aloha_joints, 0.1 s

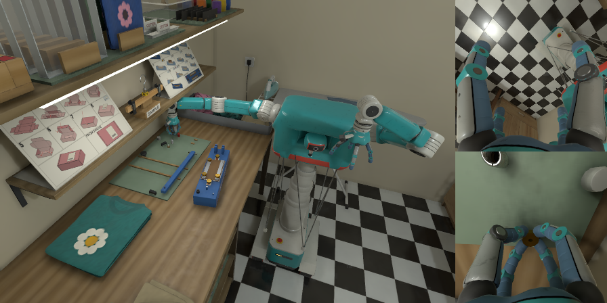R joints -31 75 47 46 -107 91 -112, 67 -861 850, -1 -3 -100, -65 -76 3, 16, tips 0 -15 123, 13 0 123, 0 15 122, -16 0 122. L joints 106 47 -52 94 -66 116 -11, 399 131 1164, 1 0 -100, 0 -100 0, 126, tips 0 73 123, 73 0 123, 0 -73 123, -73 0 123. Torso joints 382. Base. Camera 1363 -78 1773, -78 -24 -58, -32 95 4
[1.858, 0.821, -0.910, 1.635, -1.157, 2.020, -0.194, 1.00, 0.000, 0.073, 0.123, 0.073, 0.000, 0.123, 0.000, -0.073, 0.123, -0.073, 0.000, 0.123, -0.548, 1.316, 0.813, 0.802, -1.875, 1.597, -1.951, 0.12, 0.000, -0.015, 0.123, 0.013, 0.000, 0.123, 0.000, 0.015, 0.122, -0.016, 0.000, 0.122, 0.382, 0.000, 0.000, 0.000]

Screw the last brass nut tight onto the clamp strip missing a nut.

[1.859, 0.822, -0.909, 1.634, -1.156, 2.021, -0.194, 1.00, 0.000, 0.073, 0.123, 0.073, 0.000, 0.123, 0.000, -0.073, 0.123, -0.073, 0.000, 0.123, -0.664, 1.233, 0.919, 1.035, -1.945, 1.548, -1.831, 0.01, 0.000, 0.002, 0.113, -0.010, 0.000, 0.108, 0.000, -0.008, 0.109, 0.006, 0.000, 0.109, 0.381, 0.000, 0.000, 0.000]
